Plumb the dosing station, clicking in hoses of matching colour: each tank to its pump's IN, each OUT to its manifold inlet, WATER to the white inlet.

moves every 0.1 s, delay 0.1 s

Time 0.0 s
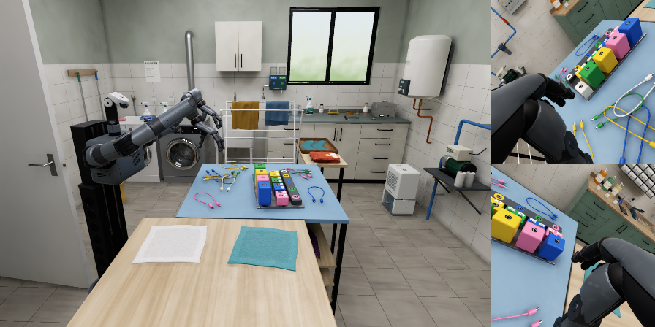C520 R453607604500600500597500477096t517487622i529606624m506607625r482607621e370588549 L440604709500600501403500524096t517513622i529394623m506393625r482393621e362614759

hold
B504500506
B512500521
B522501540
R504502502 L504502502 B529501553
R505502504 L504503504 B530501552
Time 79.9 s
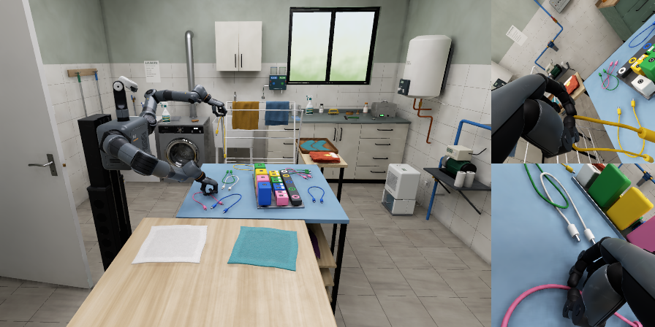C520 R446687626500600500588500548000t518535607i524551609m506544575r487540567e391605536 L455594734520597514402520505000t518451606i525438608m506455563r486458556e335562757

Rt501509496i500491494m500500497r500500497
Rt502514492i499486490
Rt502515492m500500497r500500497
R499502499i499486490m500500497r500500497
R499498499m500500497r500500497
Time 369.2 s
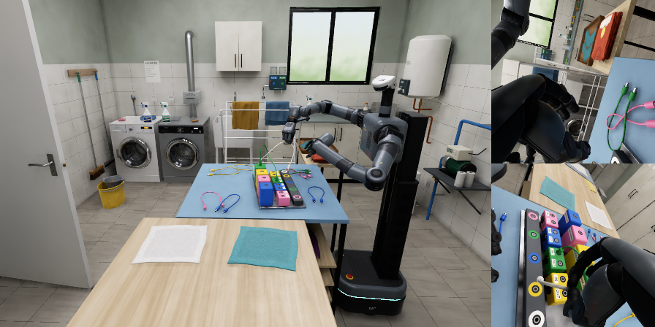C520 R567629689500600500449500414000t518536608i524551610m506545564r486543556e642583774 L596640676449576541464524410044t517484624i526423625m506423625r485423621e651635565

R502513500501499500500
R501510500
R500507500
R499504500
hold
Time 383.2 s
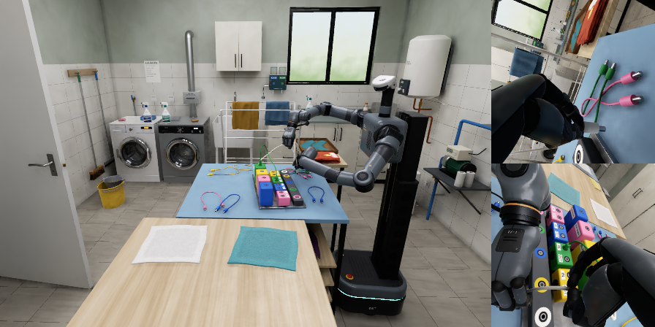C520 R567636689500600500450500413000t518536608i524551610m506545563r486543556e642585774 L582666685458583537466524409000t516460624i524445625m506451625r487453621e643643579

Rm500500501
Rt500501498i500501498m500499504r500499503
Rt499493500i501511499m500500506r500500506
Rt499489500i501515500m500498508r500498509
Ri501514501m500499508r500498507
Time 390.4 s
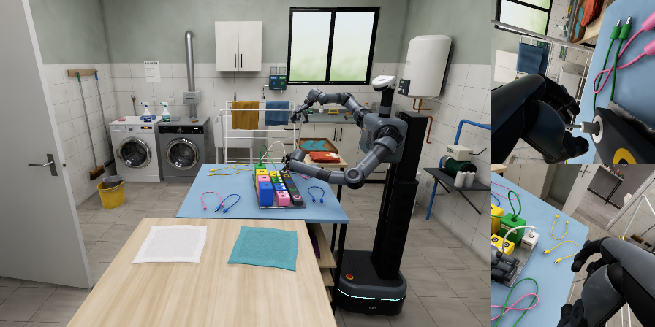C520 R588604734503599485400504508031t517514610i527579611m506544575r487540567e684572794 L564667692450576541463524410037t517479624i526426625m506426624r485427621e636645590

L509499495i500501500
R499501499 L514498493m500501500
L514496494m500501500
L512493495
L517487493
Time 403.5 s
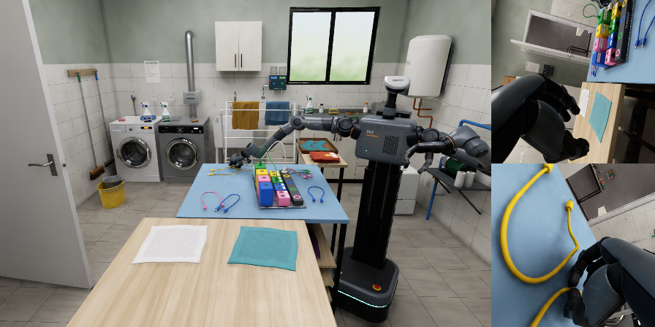C520 R477686737492590543401487508000t517536608i524552608m506544575r487540567e583598712 L670608529449576461579524444036t517480624i526427625m506427625r485427621e782617562

hold
Rt501503498i500498499
Rt502509495i500492495m500500497r500500498
Rt503515491i499487491r500500497
R500504500t503517490i499485490m500500497
R500499500t503517491m500500497r500500497
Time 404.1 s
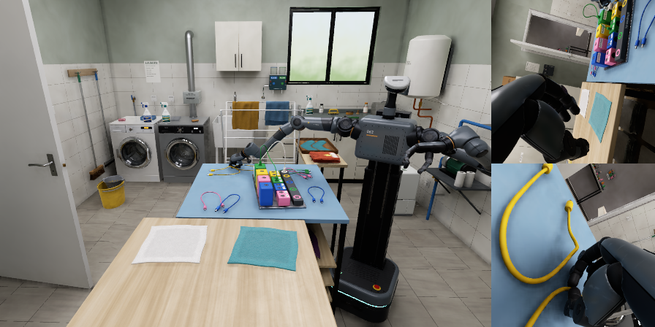C520 R477686737492590543401487508000t517537608i524551608m506544572r487540565e583598712 L670608529449576461579524444036t517480624i526427625m506427625r485427621e782617562

R500493500m500500497r500500497
R500486500m500500497r500500497
R500481500t502513493i499489493m500500497r500500497
R500479500t501509495i499492495m500500497r500500497
R500478499m500500497
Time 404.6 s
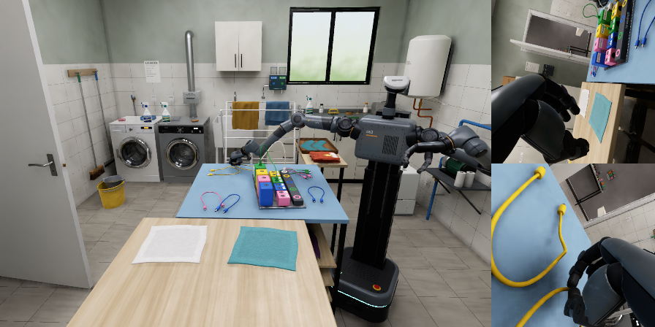C520 R477680737492590543401488508000t517537609i524551609m506544568r487540560e584594713 L670608529449576461579524443036t517480624i526427625m506427625r485427621e782617562

R498468499t502509495m500500497r500501498
R497456499m500500497r500501498
R497450499m500501498
R498451499r500501499
R499461499
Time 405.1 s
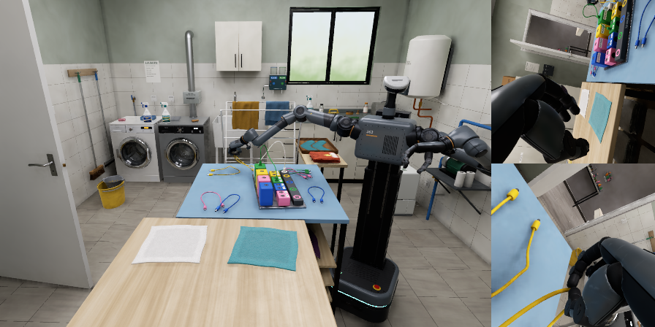C520 R476659736492590543401488508000t516538608i524551609m506545564r487541557e587584718 L670608529449576461579524444036t517480624i526427625m506427625r485427621e782617562

R498473499r500501499
R498487499
R499496500
hold
hold
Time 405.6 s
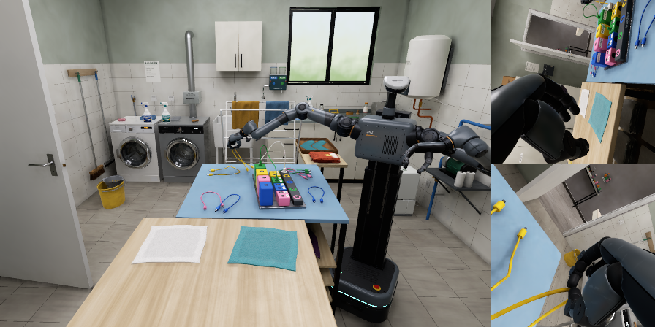C520 R475649736493590543401488508000t516538608i524551609m506545563r486542556e590580720 L670608529449576461579524444036t517480624i526427625m506427625r485427621e782617562

R500498500
R500496500
R499492500
R498488500
R498483499
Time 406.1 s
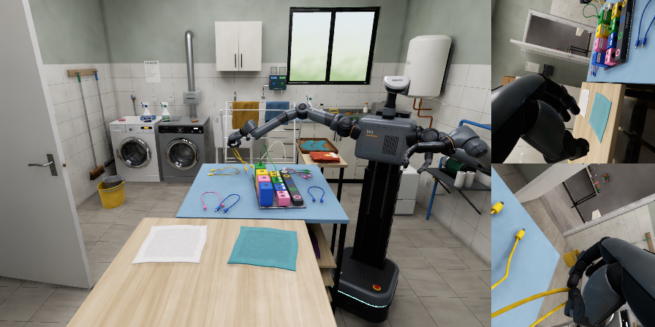C520 R475647736493590543401488508000t516538608i524551609m506545563r486542556e590580720 L670608529449576461579524444036t517480624i526427625m506427625r485427621e782617562

R497479499
R497475499
R497472498
R498468497500501500500
R498464498
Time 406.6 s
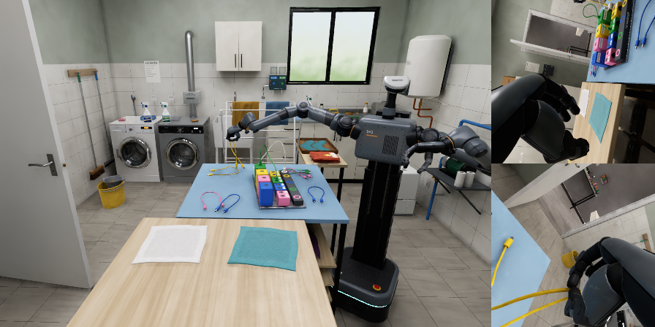C520 R473634735493590543401488508000t516538608i524551609m506545563r486542556e591578720 L670608529449576461579524444036t517480624i526427625m506427625r485427621e782617562

R499460497
R500458496
R502456495
R504455494
R505455494t502511494i499490494
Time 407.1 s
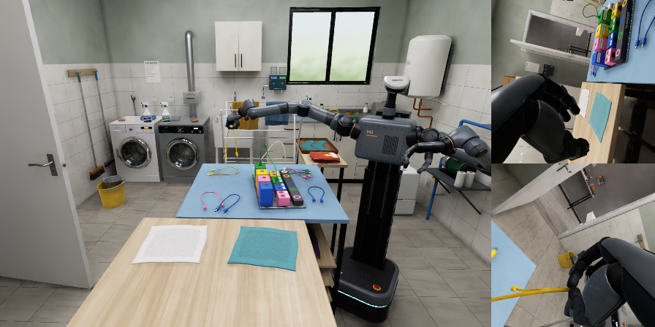C520 R473611732493590542401488509000t516538608i524551609m506545563r486542556e591576720 L670608529449576461579524444036t517480624i526427625m506427625r485427621e782617562

R507455494t502512493i499489493
R509456493t503514492i499488491
R511457492500499500500t503516491i499487490
R514458490t504517490i499485489
R517460489500498499500
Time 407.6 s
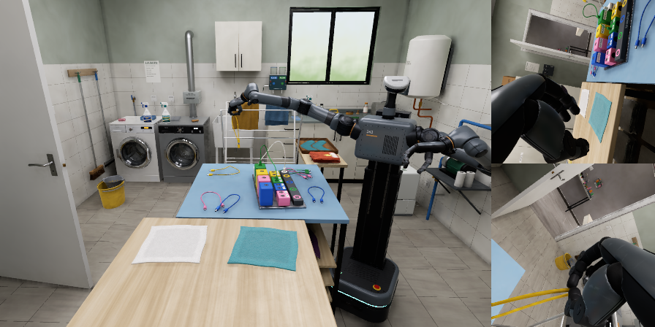C520 R478587729493590542401488508000t516538609i524550609m506545563r486542556e591573719 L670608529449576461579524444036t517480624i526427625m506427625r485427621e782617562

R520464486499497499500
R522467484499496499500
R525471482499494498500
R529476480498493497500e508499510
R532482478497492497500
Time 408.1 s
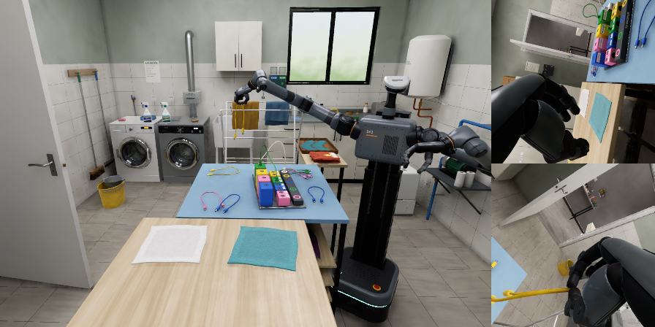C520 R490569720491591540400491500000t516538609i524550609m506545563r486542556e594571721 L670608529449576461579524444036t517480624i526427625m506427625r485427621e782617562

R534486476497491497500
R536490474497490497500
R538493472496489496500
R540497471495489496500
R541499470495488496500
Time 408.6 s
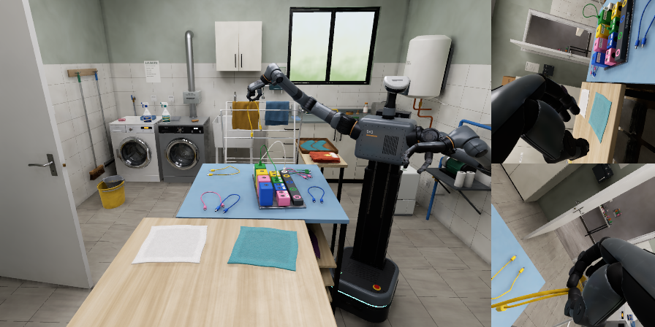C520 R510562706489594533402495482000t516538609i524550609m506545563r486542556e602571730 L670608529449576461579524444036t517480624i526427625m506427625r485427621e782617562

R542500469495487495500e511507512
R543500468496487495500
R542501468495487495500
R542501468495488495500
R543501468495487495500
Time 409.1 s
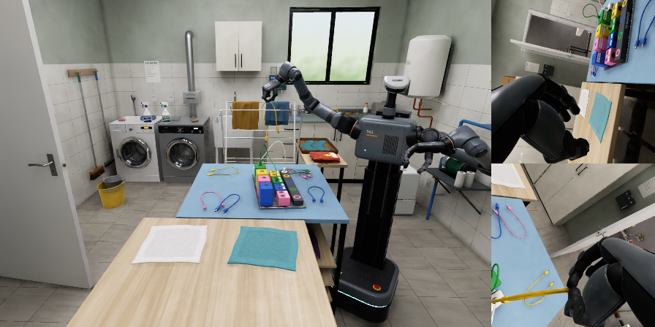C520 R533562690489597523409499459000t516538609i524550609m506545563r486542556e608574737 L670608529449576461579524444036t517480624i526427625m506427625r485427621e782617562

R543501468495487495500
R542501469495487495500e500507502
R542501468495487495500
R542501468495487495500
R542501468496487495500
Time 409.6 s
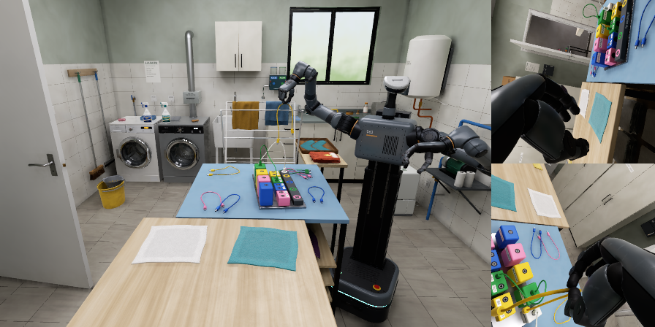C520 R556562673491599513421501439000t516538609i524550609m506545563r486542556e610577739 L670608529449576461579524444036t517480624i526427625m506427625r485427621e782617562

R541500469496488496500
R539500470495488496500
R535500473496489495500
R531501476496490495500
R527501478496491496500e493500495
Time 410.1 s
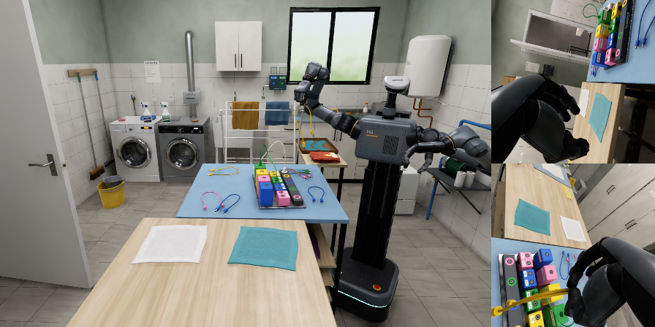C520 R578562658496600506436501423000t516538609i524550609m506545563r486542556e609577738 L670608529449576461579524444036t517480624i526427625m506427625r485427621e782617562

R524500481497493497500e492501495
R520500485498494498500t503516491i499487490
R516500488498495498500t502511494i499491493r500501500
R512500491498496498500t502509495i499492495
R508499494499497499500
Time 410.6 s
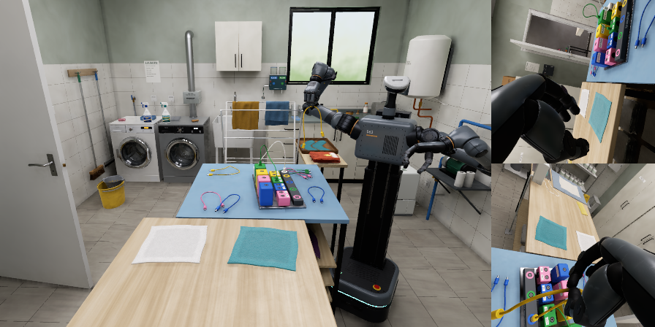C520 R588562650499600501445500416000t516538609i524550609m506545563r486543556e606577736 L670608529449576461579524444036t517480624i526427625m506427625r485427621e782617562

R504500497
R501500499
hold
hold
hold
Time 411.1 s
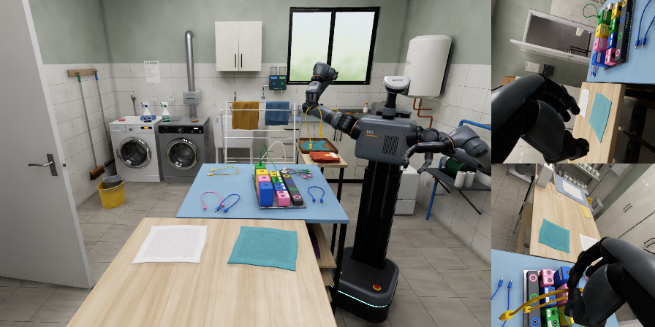C520 R591562648500600500447500415000t516537609i524550609m506545563r486543556e605576735 L670608529449576461579524444036t517480624i526427625m506427625r485427621e782617562

hold
hold
hold
hold
hold
